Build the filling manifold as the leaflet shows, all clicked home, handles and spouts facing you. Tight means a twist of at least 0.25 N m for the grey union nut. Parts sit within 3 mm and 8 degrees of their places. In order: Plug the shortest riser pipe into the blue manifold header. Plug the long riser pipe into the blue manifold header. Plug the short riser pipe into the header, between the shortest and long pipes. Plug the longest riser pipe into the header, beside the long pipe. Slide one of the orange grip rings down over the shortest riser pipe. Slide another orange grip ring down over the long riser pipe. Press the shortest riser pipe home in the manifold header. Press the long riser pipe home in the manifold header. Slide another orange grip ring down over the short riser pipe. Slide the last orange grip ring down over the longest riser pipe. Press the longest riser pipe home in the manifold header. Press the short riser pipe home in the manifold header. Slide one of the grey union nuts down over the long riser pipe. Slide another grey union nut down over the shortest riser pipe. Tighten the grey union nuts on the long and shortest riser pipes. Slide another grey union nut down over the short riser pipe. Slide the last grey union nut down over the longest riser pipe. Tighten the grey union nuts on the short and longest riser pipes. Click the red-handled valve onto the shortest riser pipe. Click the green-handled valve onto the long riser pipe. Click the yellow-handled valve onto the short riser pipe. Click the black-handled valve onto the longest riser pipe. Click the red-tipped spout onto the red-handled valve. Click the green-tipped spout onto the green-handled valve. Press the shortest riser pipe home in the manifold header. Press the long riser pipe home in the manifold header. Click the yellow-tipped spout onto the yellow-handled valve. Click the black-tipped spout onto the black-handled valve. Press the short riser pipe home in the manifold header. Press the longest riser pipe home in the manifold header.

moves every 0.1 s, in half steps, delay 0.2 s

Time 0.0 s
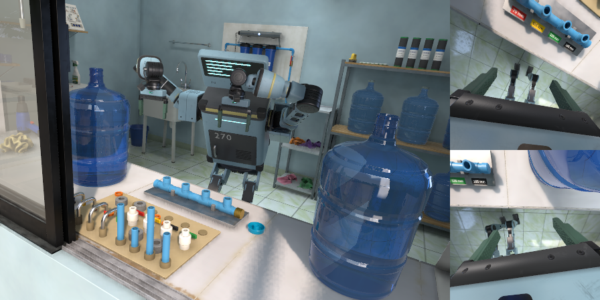C516 R419575623501600500403501525110e391524694 L513571582500600499403500526110e590531582

hold
R500494500 L500494500e496510493
R500482500e503480503 L500482500e492520483
R500468500e505462505 L500468500498500500500e488516480
R500454502498500500500e508452507 L500454502e485504485
R500444502e509448506 L500444502e481494490
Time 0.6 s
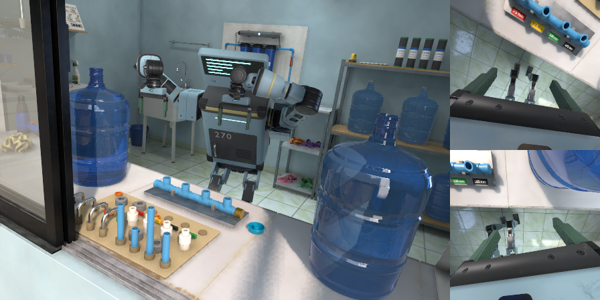C516 R419572623501600500403501525110e391522695 L513568582500600499403500526110e589533580

R500448502e509450504 L500448500e485488495
R500458500e507454503 L500458500e489482498
R500460500e506454501 L500462500e492480500
R500460500e504454501 L500460500e492478500
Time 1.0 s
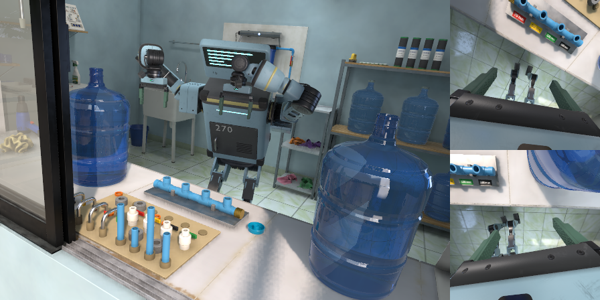C516 R419561623500600499403501525110e393511696 L513556582499600499403500526110e585532578

R500460500e504452501 L500460500e490478502
R500464498e506450501 L500464498e490482502
R500474498e503454497 L500476498e497484503
R500492498502500500500e499474496 L502494498
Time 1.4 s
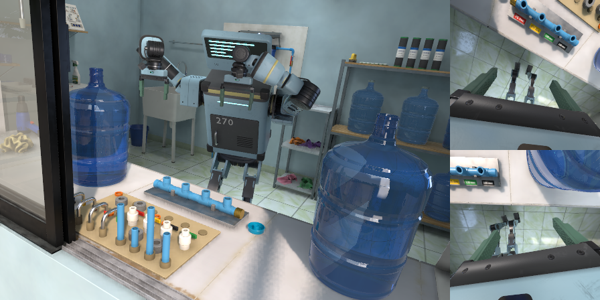C516 R419552623500600499403501525110e394501697 L513547582500600499403500526110e583527578

R500502498 L500504498
L500504498502500498500
hold
hold
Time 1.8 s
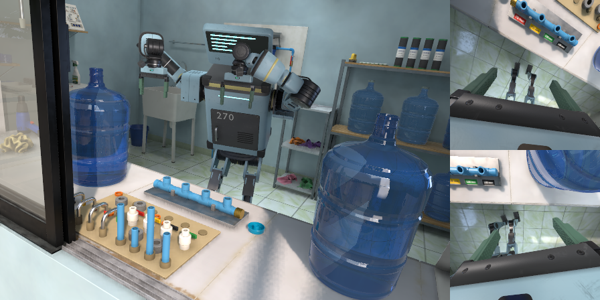C516 R419550622501600500403501525110e394495696 L513546581500600499403500526110e583525578

hold
B500503500
B500509500
B500515500
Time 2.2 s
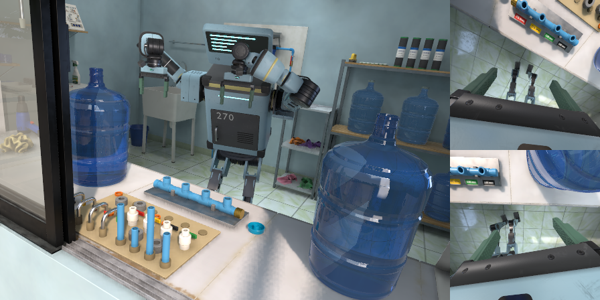C516 R419550623501600500403501525110e394495696 L513546582500600500403501526110e583525578

B500522500
B500527500
B500530500
B500532500
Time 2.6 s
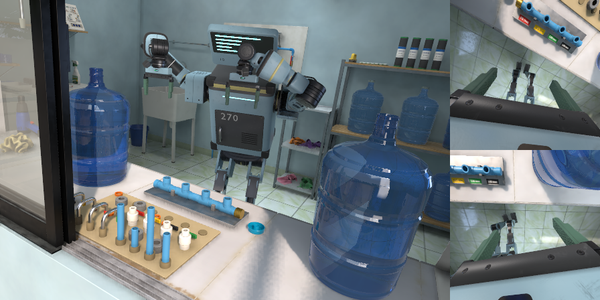C516 R426550621501600500403501525110e400495694 L520546580501600499403501526110e589525577

B500533500
B500532500
B500528500
B500523500
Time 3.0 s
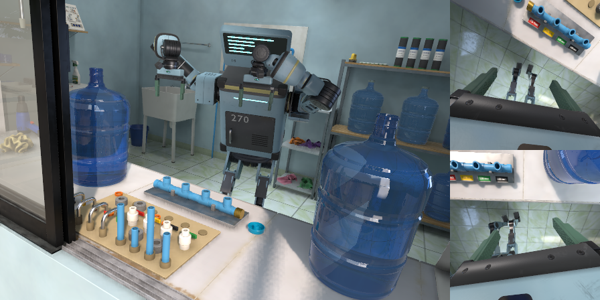C516 R440550617501600500403501525110e414495691 L534546576500600500403501526110e602525573

B500518500
B500512500
hold
hold
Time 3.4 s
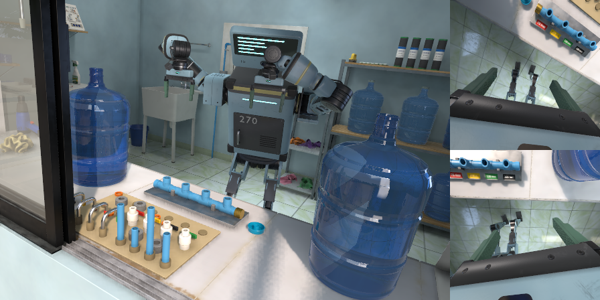C516 R450550614501600500403501525110e425495688 L544546573500600500403500526110e613525571

hold
hold
hold
hold
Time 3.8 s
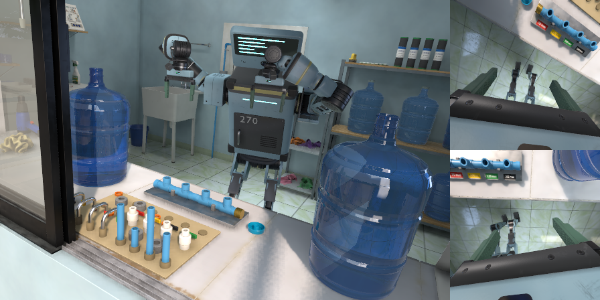C516 R450550615501600500403501525110e426495688 L544546574501600500403501526110e614525570

hold
hold
hold
L500500500
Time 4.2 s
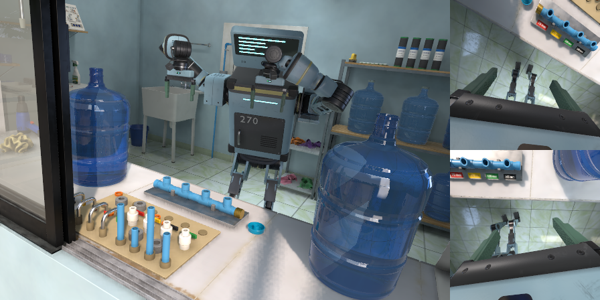C516 R450550614501600500403501525110e426495688 L544546573500600500403501526110e614525570

L497502503502498502500
L491502508503494503500
L486504511503492505500e504494501
L483506516506490507500e504492501
L480506521510486508500e502496500
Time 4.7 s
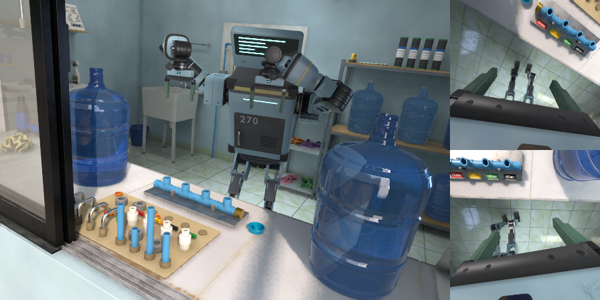C516 R450550614501600500403501525110e426495688 L543546574499600501403499524110e614525570

L477506525512482510500e502498500
L471506529515480511500e504496499
L468506533517476513500e504494501
Re502498500 L465504538519472512500e507490503
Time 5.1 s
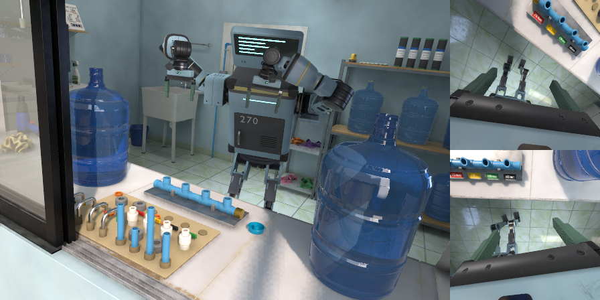C516 R450550614501600500403501525110e426495688 L539547579493599507401492513110e614524571

L464504540523468513500e507492503
L461502545529466512500e509494502
L459498548533462511500e507492503
L459496548535458509500e503490503
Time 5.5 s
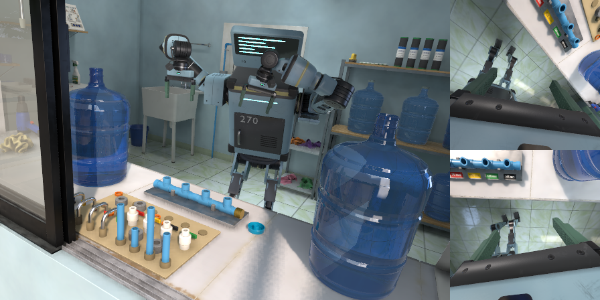C516 R450550614501600500403501525110e426494688 L531549587481596519402482490110e615522571

L457492546541456508500e509488504
L455488546546452506500e505486505
L454482545550448504500e507488505
L453480541553446501500e507494503
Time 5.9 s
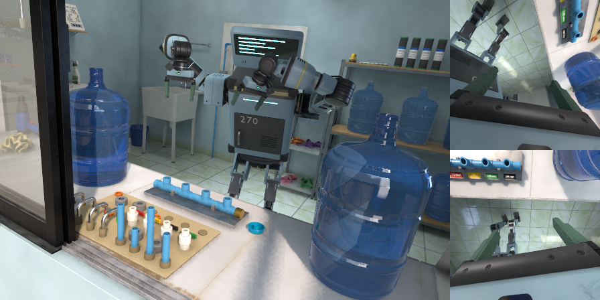C516 R450550614501600500403501525110e426494688 L522548598466587535412484455110e616520572

L454476534557444498500e511490504
L452472525562442495500e509484506
L452470516566440494500e509486506
L454470504570438493500e509492504
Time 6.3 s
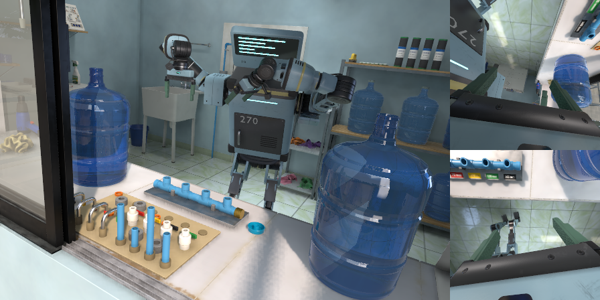C516 R450550614501600500403501525110e426494688 L512544606448570549438509422110e617517573

L455468491574438492500e509492504
L457466479578438492500e511492504
L460462464582438493500e513494503
L466464448583440497500e515496503
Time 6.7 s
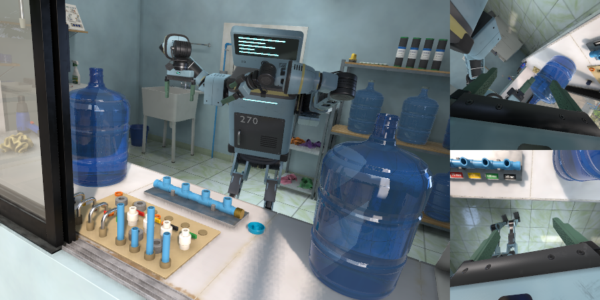C516 R450550614501600500403501525110e426494688 L501537608427546551480556420110e619514574

L473466432585438498500
L480468418588438500500
L490478406588438502500
L500492396589436504500
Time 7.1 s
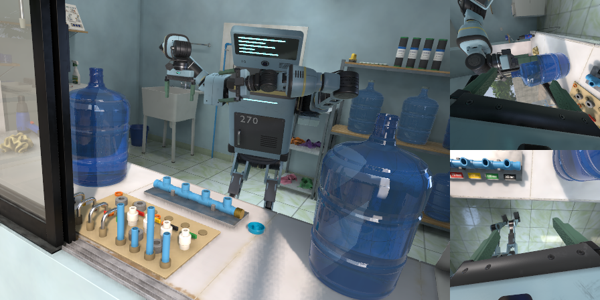C516 R450550614501600500403501525110e426494688 L494529597408521532511594469110e622513575

L514506393585438504500
L526522392580438503500
L536534392579438504500
L547546402572438503500e511498504
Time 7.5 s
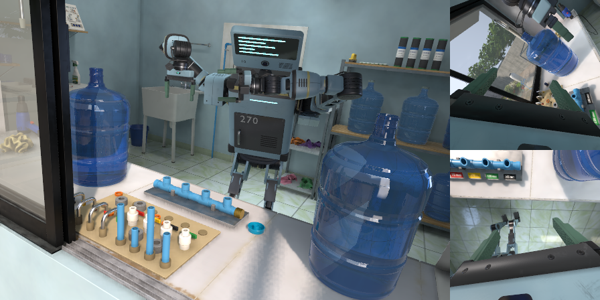C516 R450550614501600500403501525110e426494688 L494527574401510495507591541110e626514575

L555556411568438504500e511492506
L563562423564440503500
L570566434560442502500
L574570445553442501500e513502501
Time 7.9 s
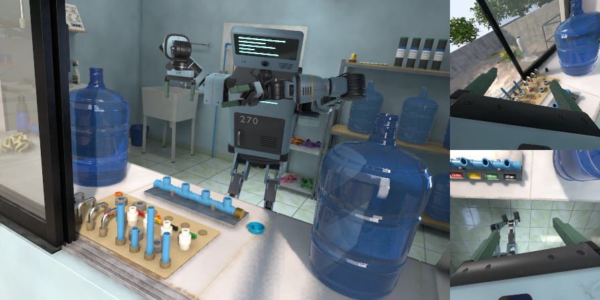C516 R450550614501600500403501525110e426494688 L504537552412521457474554580110e629514576

L577570459549444500500e509496504
L576562472543448499500e509496504
L575560480538450498500e509500502
L571554487534454497500e506502501
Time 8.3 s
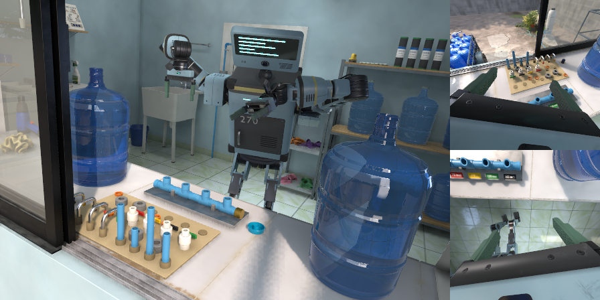C516 R450550614501600500403501525110e426495688 L520552540436543436437519576110e632515576

L566550494530458496500e506502501
L559544500523462495500e506500501
L554536503520468496500e502500502
L546528505517472494500
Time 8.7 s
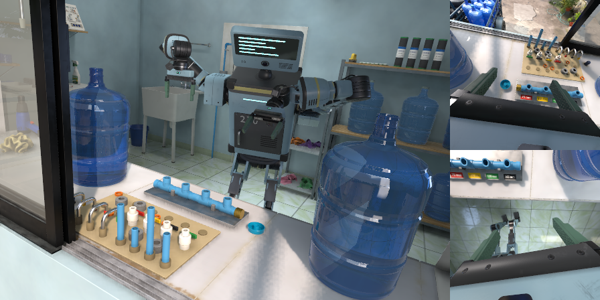C516 R450550614501600500403501525110e426494688 L536564536461562432414502551110e635516576

L540524506515476495500
L530518506512482497500
L521512504508488498500
L513506503503494497500
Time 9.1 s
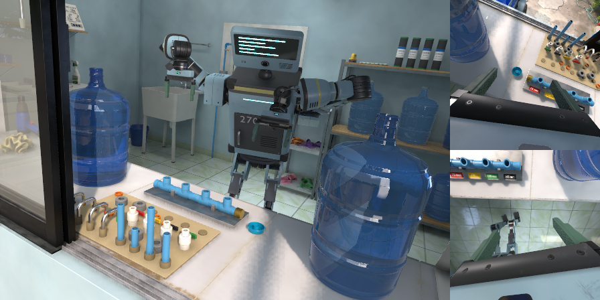C516 R450550614501600500403501525110e426494688 L547571537478572434405500531110e635516576

hold
hold
hold
hold
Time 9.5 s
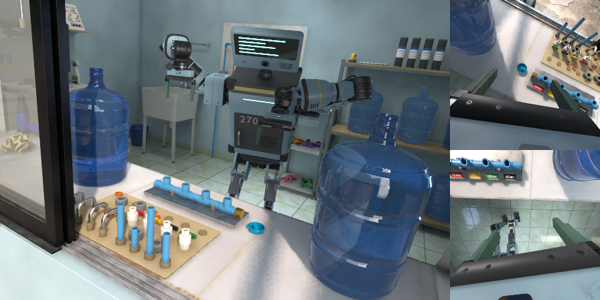C516 R450550614501600500403501525110e426494688 L550573538483574435403500526110e636516577

R498500500
R494500501498502500500
R490500502498504500500
R487502505498506498500
R481502506496508499500
R477502507494510499500e494512522
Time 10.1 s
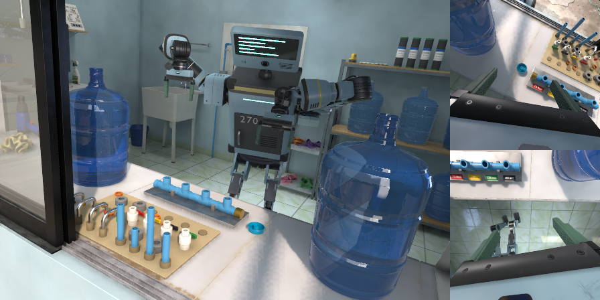C516 R449550615500600499404501527110e425495689 L550573538483574435403500526110e636516577

R475504507494510499500e495510526
R473506508494512499500e493516526 L500502500500498500500
R471506508492514500500e492522528 L500502500
R467508509491514498500e488526531
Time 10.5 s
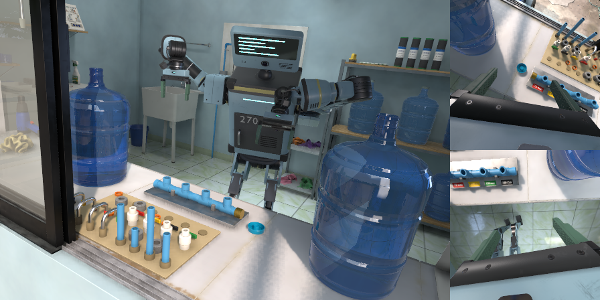C516 R444550616501600495406503533110e424498694 L550573538483574435403500526110e636516577

R467510509491514496500e488528529
R467514509491514496500e488532529
R469518509491514496500
R473520506491514496500
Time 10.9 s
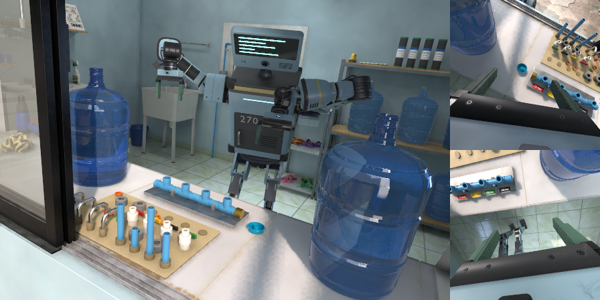C516 R437552618502599488410507543110e421504700 L550573538483574435403500525110e636516576

R474524503491514496500
R476526501491514494500
R481528496491512494500e485550517
R486530491491510494500e484554510
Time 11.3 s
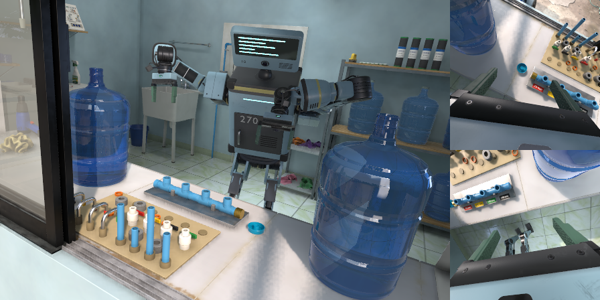C516 R431557619504598480416514552110e418513706 L550573538483574435403500525110e636516576

R491532488491508494500e484554503
R498532482491508494500e485552497
R505532474491506494500e484554491
R510532469491502494500e484554483
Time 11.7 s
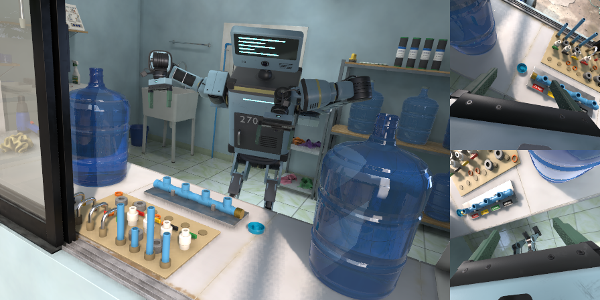C516 R428564618508596472421523557110e415525708 L550573538483574435403500525110e636516576

R515530466491500496500e486548474
R520526461491500496500e485546470
R528522457491498498500e488542464
R533516454490496500500
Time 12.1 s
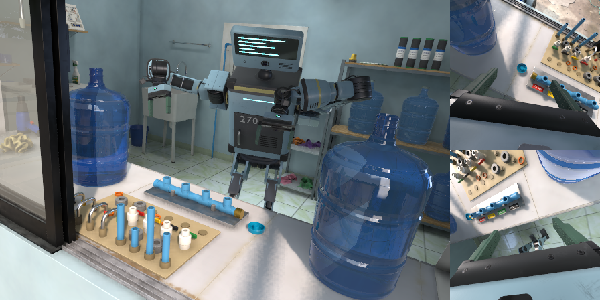C516 R430571611511593465424531557110e411537704 L550573538484574435403500525110e636516576

R537516453492494502500e488532453
R539508451490494502500e491526447
R541506450491492504500e493514448
R545502452491490506500e495500446
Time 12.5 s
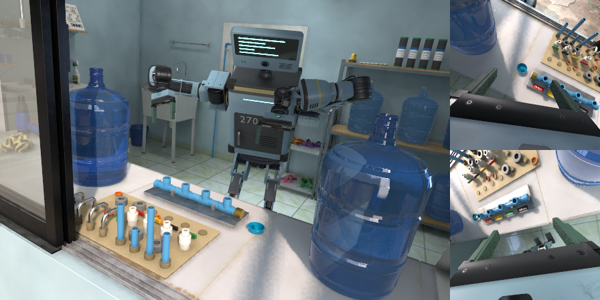C516 R437575601513590460422535552110e409545695 L550573538484574435403500525110e636516577

R545496454491492508500e497492447
R544494456492492510500e499490447
R543490460490490512500e502484451
R541490463491490514500e504480450
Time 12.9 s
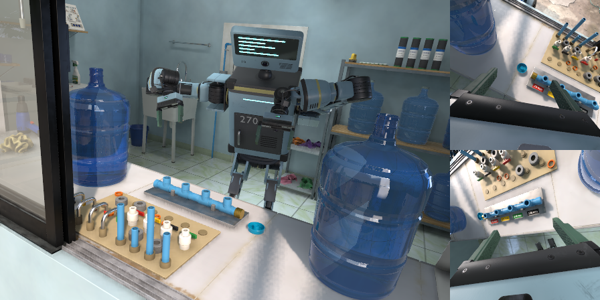C516 R447575590512588455418534545110e408546683 L550573538484574435403500525110e636516576

R538488465491492514500e506476452
R534486468491492514500e507472458
R531484471491492516500e508466461
R528484476491494516500e509464463 L500500500
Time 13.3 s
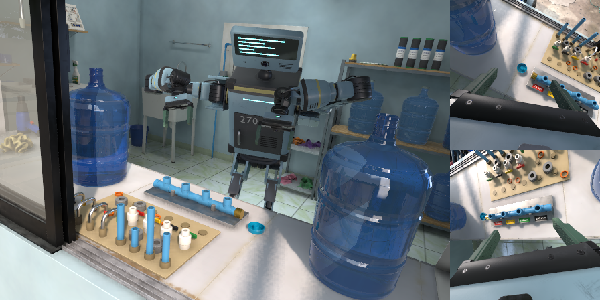C516 R456573582506586449411528537110e409542672 L550573538484574435403500525110e636516576

R524486479493494516500e511468467
R520486479493494516500e513464473 Le498498500
R517484482491496514500e514460479
R513486485493496514500e512468481
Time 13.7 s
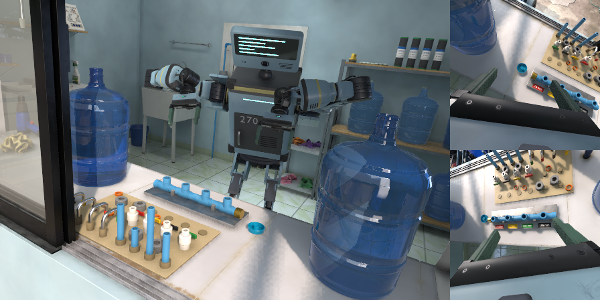C516 R462570576499583444407519531110e411535663 L550573538484574435403500525110e636516576

R510484488493496514500e513466485
R506486489495498513500e512468487
R506488491494498511500e510474490
R504490491494498511500e510474492
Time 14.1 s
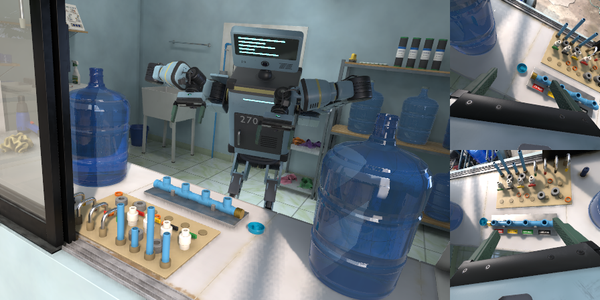C516 R465567573491579439404510527110e414526659 L550573538484574435403500525110e636516577

R503490493496500509500e509476494
R501490496497500507500e507482496
R500494498497500505500e507488496
R500496498499500504500e502490500
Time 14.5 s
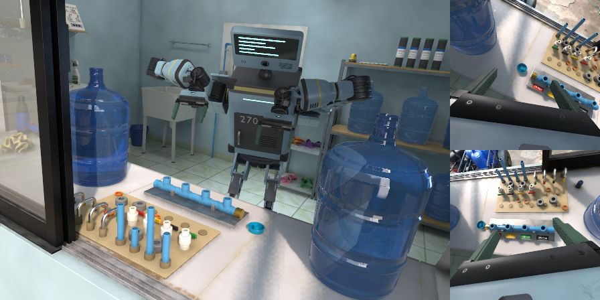C516 R466564571485576436403503526110e416521657 L550573538484574435403500525110e636516577

hold
hold
hold
hold
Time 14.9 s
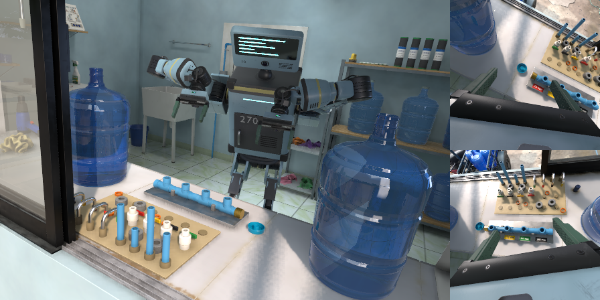C516 R466563570483574435403500525110e417518657 L550573538484574435403500525110e636516577

B503499498
B515498491
B531496482
R495506489500500500500 B543494475
B549493471
